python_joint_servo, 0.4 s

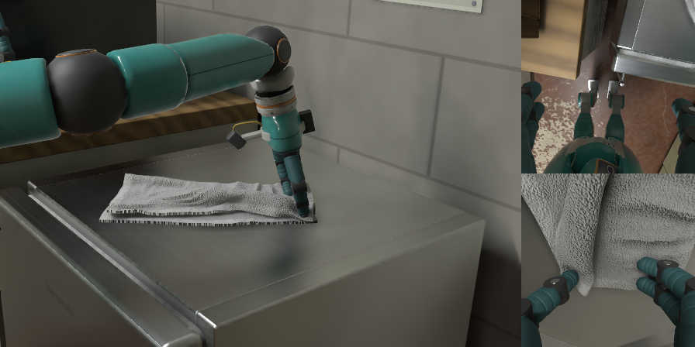R joints 118 66 -83 46 -89 79 138, 715 -441 874, 24 -13 -96, 65 76 6, 58, tips 0 -39 146, 12 37 147, -12 37 147. L joints 151 42 -79 86 -58 99 -10, 438 -27 1057, 0 0 -100, 0 -100 0, 126, tips 0 75 145, 12 -74 147, -12 -74 147. Torso joints 338. Camera -43 -1039 1256, 70 63 -34, 68 -74 3
right.servo_j([2.055, 1.155, -1.454, 0.810, -1.551, 1.378, 2.414])
right.gripper.move(0.058)
right.move_thumb(0.000, -0.039, 0.146)
right.move_index(0.012, 0.037, 0.147)
right.move_middle(-0.012, 0.037, 0.147)
left.servo_j([2.633, 0.730, -1.379, 1.502, -1.006, 1.735, -0.172])
left.gripper.move(0.126)
left.move_thumb(0.000, 0.075, 0.145)
left.move_index(0.012, -0.074, 0.147)
left.move_middle(-0.012, -0.074, 0.147)
torso.move(0.338)

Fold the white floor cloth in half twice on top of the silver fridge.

right.servo_j([2.057, 1.115, -1.455, 0.750, -1.549, 1.389, 2.392])
right.gripper.move(0.084)
right.move_thumb(0.000, -0.056, 0.145)
right.move_index(0.012, 0.054, 0.146)
right.move_middle(-0.012, 0.047, 0.147)
left.servo_j([2.633, 0.728, -1.380, 1.499, -1.006, 1.736, -0.173])
